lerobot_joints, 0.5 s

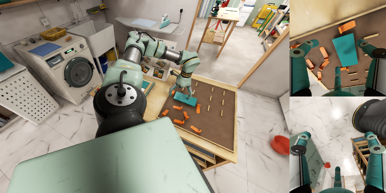R joints -8 101 12 115 -113 107 82, 346 -476 267, 0 0 -100, 0 100 0, 142, tips 0 -82 147, 71 41 147, -71 41 147. L joints 79 73 -98 96 -120 86 54, 431 474 85, 0 0 -100, 58 82 0, 109, tips 0 62 147, 54 -31 146, -55 -31 146. Torso joints 492. Base. Head 71 50. Camera 50 73 644, 21 61 -76, 95 -33 0
{"right_j1.pos": -8.4, "right_j2.pos": 100.8, "right_j3.pos": 11.7, "right_j4.pos": 114.8, "right_j5.pos": -113.1, "right_j6.pos": 107.2, "right_j7.pos": 82.4, "right_grip.pos": 100, "right_thumb_x.pos": 0.0, "right_thumb_y.pos": -81.8, "right_thumb_z.pos": 146.7, "right_index_x.pos": 70.7, "right_index_y.pos": 40.8, "right_index_z.pos": 146.7, "right_middle_x.pos": -70.7, "right_middle_y.pos": 40.8, "right_middle_z.pos": 146.7, "left_j1.pos": 79.5, "left_j2.pos": 72.7, "left_j3.pos": -97.7, "left_j4.pos": 96.2, "left_j5.pos": -120.5, "left_j6.pos": 86.3, "left_j7.pos": 54.4, "left_grip.pos": 76, "left_thumb_x.pos": 0.0, "left_thumb_y.pos": 62.2, "left_thumb_z.pos": 146.8, "left_index_x.pos": 53.7, "left_index_y.pos": -31.1, "left_index_z.pos": 146.4, "left_middle_x.pos": -54.5, "left_middle_y.pos": -31.1, "left_middle_z.pos": 146.4, "t1.pos": 492.4, "forward.pos": 0.0, "left.pos": 0.0, "turn_left.pos": 0.0, "pan.pos": 71.0, "tilt.pos": 49.8}

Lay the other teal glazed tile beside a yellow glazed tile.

{"right_j1.pos": -7.9, "right_j2.pos": 100.6, "right_j3.pos": 11.5, "right_j4.pos": 114.9, "right_j5.pos": -113.3, "right_j6.pos": 107.5, "right_j7.pos": 82.3, "right_grip.pos": 100, "right_thumb_x.pos": 0.0, "right_thumb_y.pos": -81.8, "right_thumb_z.pos": 146.7, "right_index_x.pos": 70.7, "right_index_y.pos": 40.8, "right_index_z.pos": 146.7, "right_middle_x.pos": -70.7, "right_middle_y.pos": 40.8, "right_middle_z.pos": 146.8, "left_j1.pos": 77.6, "left_j2.pos": 65.0, "left_j3.pos": -98.1, "left_j4.pos": 88.7, "left_j5.pos": -119.1, "left_j6.pos": 83.5, "left_j7.pos": 43.7, "left_grip.pos": 77, "left_thumb_x.pos": 0.0, "left_thumb_y.pos": 62.4, "left_thumb_z.pos": 146.8, "left_index_x.pos": 53.8, "left_index_y.pos": -31.3, "left_index_z.pos": 146.4, "left_middle_x.pos": -55.0, "left_middle_y.pos": -31.2, "left_middle_z.pos": 146.4, "t1.pos": 492.2, "forward.pos": -0.1, "left.pos": 0.1, "turn_left.pos": 0.0, "pan.pos": 70.9, "tilt.pos": 49.8}
